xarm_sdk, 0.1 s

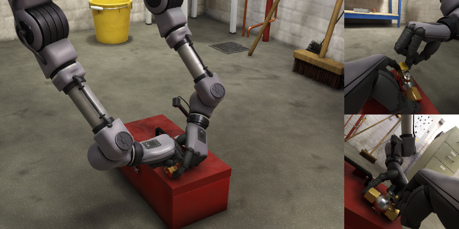R 333 25 202, 23 53 -81, 34 74 58, 0, tips 21 44 80, 19 33 117, 5 43 74, -11 40 66, -27 37 59. L 311 50 164, -37 -51 -78, -83 56 3, 50, tips 26 -2 124, 24 -89 124, 5 -45 62, -12 -43 55, -28 -40 51. Base. Camera 890 -777 838, -52 73 -45, 81 58 1
right.set_servo_cartesian([332.6, 24.5, 201.7, 144.3, -0.6, 155.4])
right.set_gripper_position(0)
right.move_thumb(21.1, 43.7, 80.4)
right.move_index(19.3, 32.7, 116.6)
right.move_middle(5.0, 43.5, 74.5)
right.move_ring(-11.3, 40.2, 66.2)
right.move_little(-27.0, 37.4, 59.4)
left.set_servo_cartesian([310.9, 50.0, 163.9, 178.0, -38.6, -122.7])
left.set_gripper_position(446)
left.move_thumb(26.0, -1.8, 123.8)
left.move_index(24.4, -88.9, 123.9)
left.move_middle(5.0, -45.5, 62.4)
left.move_ring(-11.8, -43.0, 55.4)
left.move_little(-27.7, -39.9, 50.7)
base.move(0.0, 0.0, 0.0)

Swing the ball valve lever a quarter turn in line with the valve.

right.set_servo_cartesian([333.1, 21.0, 204.8, 143.7, 0.0, 155.4])
right.move_thumb(21.2, 44.3, 80.6)
right.move_index(21.3, 57.7, 127.6)
right.move_middle(5.0, 43.1, 74.0)
right.move_ring(-11.1, 39.7, 66.4)
right.move_little(-26.9, 37.7, 60.1)
left.set_servo_cartesian([292.8, 40.7, 154.8, 176.2, -37.8, -123.1])
left.set_gripper_position(312)
left.move_thumb(18.0, -34.9, 121.8)
left.move_index(22.4, -60.2, 122.9)
left.move_middle(5.0, -45.6, 62.4)
left.move_ring(-11.6, -42.1, 56.0)
left.move_little(-27.4, -39.7, 51.0)
base.move(0.0, 0.2, 0.0)
